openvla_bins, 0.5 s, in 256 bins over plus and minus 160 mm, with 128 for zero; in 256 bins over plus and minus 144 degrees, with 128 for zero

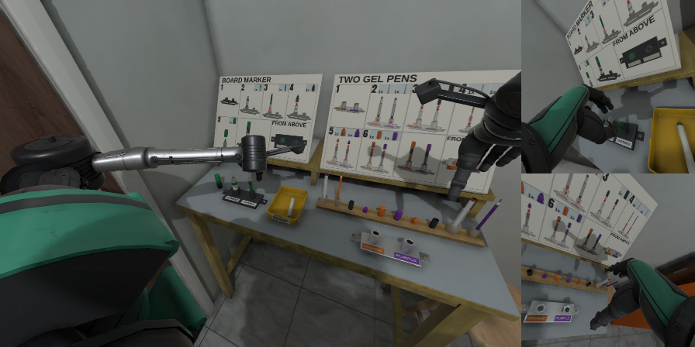R 382 6 380, 10 81 58, 71 -47 53, 96, tips 15 -12 123, 21 106 124, 4 106 125, -13 107 122, -28 104 102. L -11 -4 618, 6 60 79, 22 77 -60, 30, tips 15 -24 124, 24 -69 125, 6 -70 125, -10 -40 66, -21 -39 60. Base. Camera 493, -10 -81 -58

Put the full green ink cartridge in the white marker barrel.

128 128 128 128 128 128 255 128 128 128 128 128 128 128 128 128 128 128 128 128 128 128 106 134 157 114 117 114 79 128 128 128 128 128 128 128 128 128 128 128 128 128 128 128 128 128 128
